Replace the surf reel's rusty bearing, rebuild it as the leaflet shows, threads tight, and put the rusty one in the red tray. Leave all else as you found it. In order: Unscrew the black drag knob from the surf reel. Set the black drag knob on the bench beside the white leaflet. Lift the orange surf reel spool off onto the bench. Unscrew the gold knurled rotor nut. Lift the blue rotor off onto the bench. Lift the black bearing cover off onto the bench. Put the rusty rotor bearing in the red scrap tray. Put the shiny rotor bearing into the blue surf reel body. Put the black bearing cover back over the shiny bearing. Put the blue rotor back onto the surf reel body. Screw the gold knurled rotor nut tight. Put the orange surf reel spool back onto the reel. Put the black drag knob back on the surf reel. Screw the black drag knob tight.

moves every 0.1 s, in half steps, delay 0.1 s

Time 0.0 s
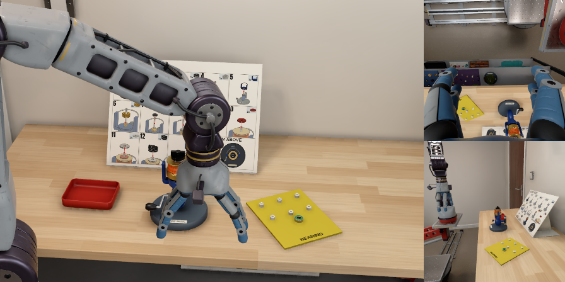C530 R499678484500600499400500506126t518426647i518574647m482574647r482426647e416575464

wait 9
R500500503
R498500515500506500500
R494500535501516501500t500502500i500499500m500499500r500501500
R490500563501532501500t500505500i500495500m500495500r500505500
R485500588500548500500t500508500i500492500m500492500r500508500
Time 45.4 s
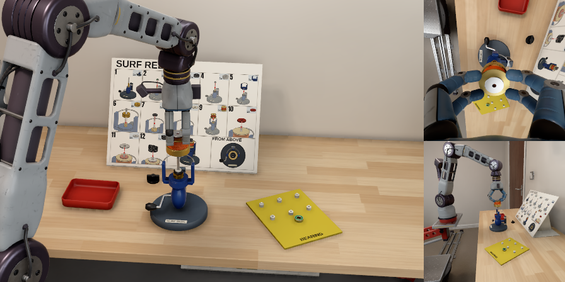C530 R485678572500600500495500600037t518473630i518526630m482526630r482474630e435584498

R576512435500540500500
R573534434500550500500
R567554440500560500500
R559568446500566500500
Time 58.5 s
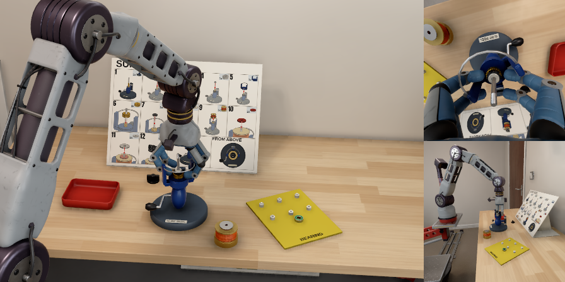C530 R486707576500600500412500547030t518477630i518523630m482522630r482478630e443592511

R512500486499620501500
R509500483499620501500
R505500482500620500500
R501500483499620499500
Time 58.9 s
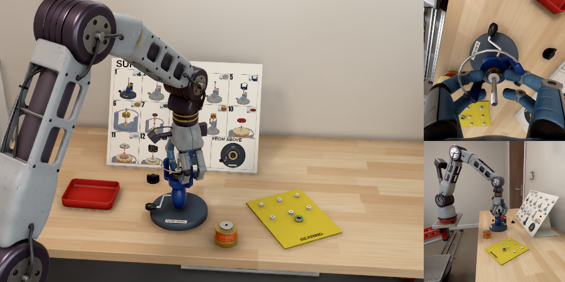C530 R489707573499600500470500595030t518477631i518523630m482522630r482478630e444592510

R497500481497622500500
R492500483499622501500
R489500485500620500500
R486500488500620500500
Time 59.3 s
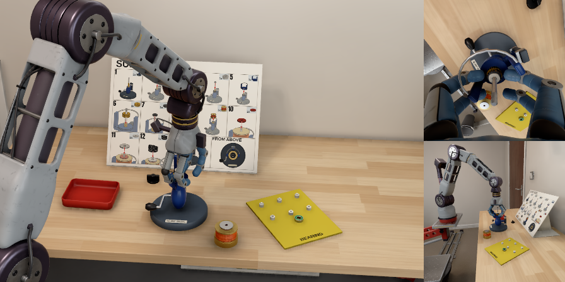C530 R488707569500600500565500576030t518477631i518523630m482522630r482478630e443590507

R483500491500622500500
R482500495499622501500
R480500499499620501500
R481500503499620501500
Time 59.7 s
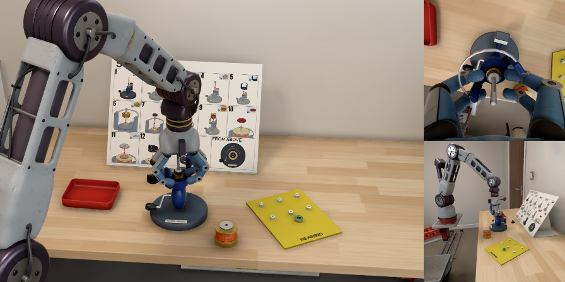C530 R485707568500600500600500508030t518477631i518523630m482522630r482478630e441589506

R483498508500620500500
R485500511500622500500
R488500514499622501500
R491500517499620501500
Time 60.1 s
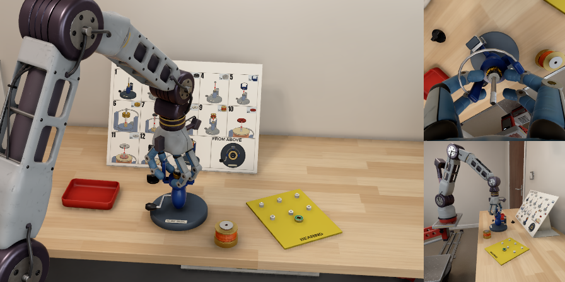C530 R481707569500600501561501420030t518477631i518523630m482522630r482478630e439589506

R495500518497620500500t500503500i500497500m500497500r500503500
R500500518497622500500t500505500i500495500m500496500r500505500
R502502514500594500500m500496500
R501500507500546500500t500503500i500495500m500496500r500505500
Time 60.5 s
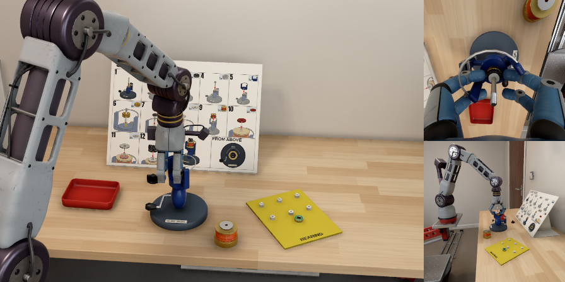C530 R480707573500600500487500401025t518480631i518521630m482520630r482480630e440590508

Rt500498500i500500501m500496500r500504500
R500500500500502500500t500501499i500496498m500497499r500503499
Rt500505497i500491495m500493496r500507496
Rt500508496i500487493m500491494r500510494
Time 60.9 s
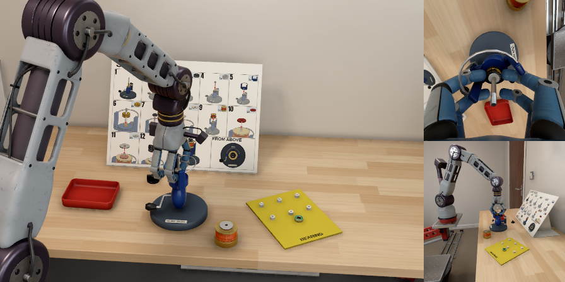C530 R480707574500600500467500406022t518480631i518518631m482515630r482485630e440590509

R499500496500472500500i500489494r500508495
R498500489500426500500t500509496i500487494m500493498r500507497
R501498483501394499500t500509496i500486494r500504499
R502498482501382499500r500503500
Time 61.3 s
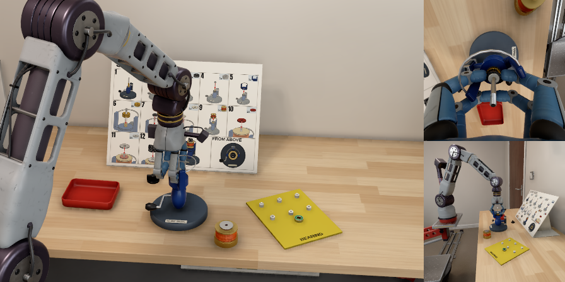C530 R480707573500600500491500400019t518482630i518517630m482507625r482493625e440589508

R508498482500378500500
R511500485500378500500t500508497i500488495m500498500r500502500
R513500488500380500500t500507497i500489495m500500501r500500501
R516500491500380500500t500506497i500491496m500502501r500499501
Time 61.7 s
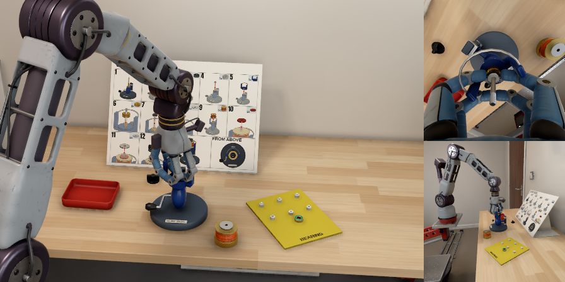C530 R482707569500600500578500438019t519482631i518517631m482507627r482493627e440588506

R517500495501380501500t500504498i500493497m500503501r500497501
R518500500503380500500i500494498m500504502r500496502
R518500502501378499500t500503499i500495498m500504502
R517500507501378499500
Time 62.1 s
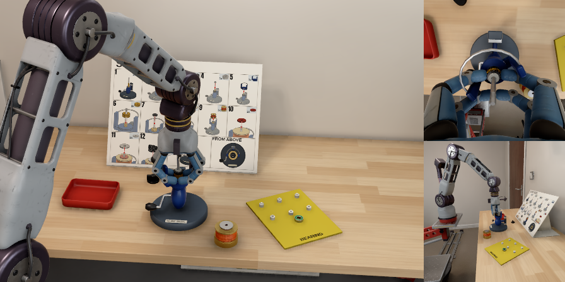C530 R485707568500600500599500510020t519482631i518517631m482509628r482491628e441589506

R515500511500378500500t500504498i500493497m500501500
R512500513500380500500t500505498i500492497m500498499r500501499
R509500516501380499500t500505497i500491496r500502498
R505500517501380499500t500506497i500490495m500496498r500504498
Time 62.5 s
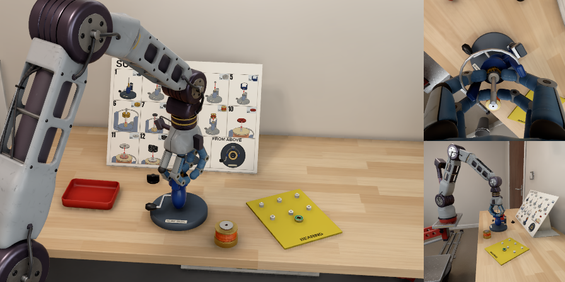C530 R488707570500600500545500590020t519482631i518518631m482511629r482490629e444591508

R500500518501378499500i500489495
R498500518500378500500
R493500517500380500500
R489500515501380499500
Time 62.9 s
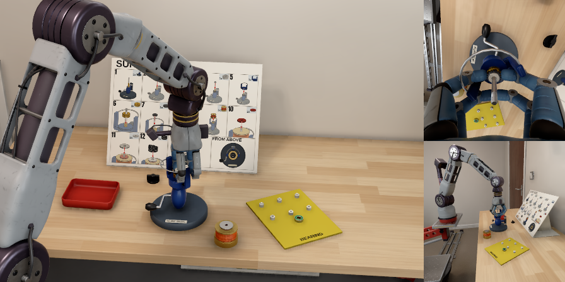C530 R489707574500600500468500595019t519482631i518517631m482508627r482493627e444592510

R485500511501378499500t500505498i500491496m500501501r500499501
R483500508500378500500t500504498i500492497r500498501
R483500505500380500500m500502501
R482500500500380500500i500493497m500502501r500497501
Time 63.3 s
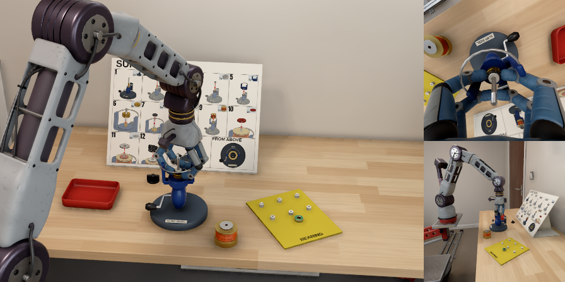C530 R485707577500600500403500524019t519482631i518517631m482509628r482492628e442592511

R480500496501380499500t500503499m500502501
R483500493503380500500
R488500492501404501500t500502499i500497499r500501500
R493500495500450500500t500500499i500500501m500499499
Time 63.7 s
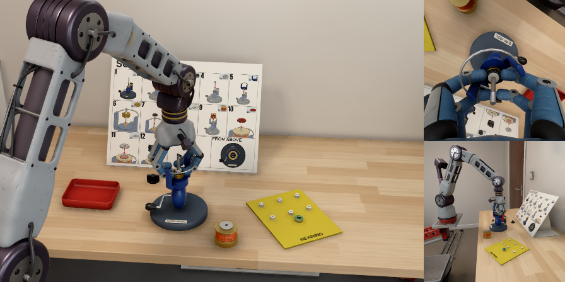C530 R482707576500600500414500450020t519481631i518517631m482510629r482490629e441591510

R499500499500484500500i500501500m500500499r500500499
Rt500499500r500499500
R500500500500500500500i500501499m500502500r500498500
R500500500t500499500i500501499r500498500
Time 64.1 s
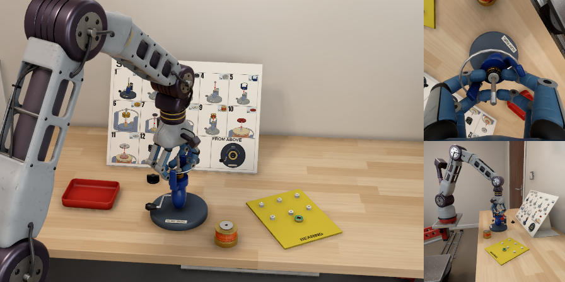C530 R481707575500600500427500431022t519480631i518519631m482510628r482490628e441591510

Rt500495500i500505500m500506501r500494501
Rt500494500i500506500m500510501r500490501
Rt500497500m500509502r500491502
Rt500501500i500501500r500493502
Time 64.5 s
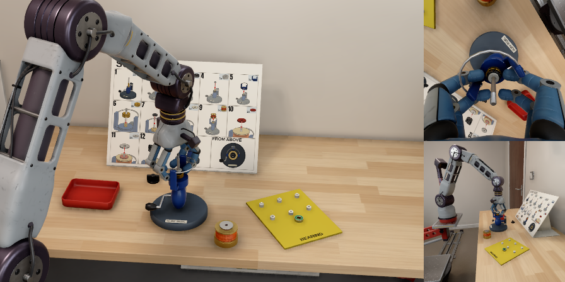C530 R481707575500600500427500431032t519475631i518523631m482518629r482483629e440591510

R503500503500530500500i500499500m500503501
R510500508500578500500
R515500508500610500500t500501500r500499500
R520502504499620501500
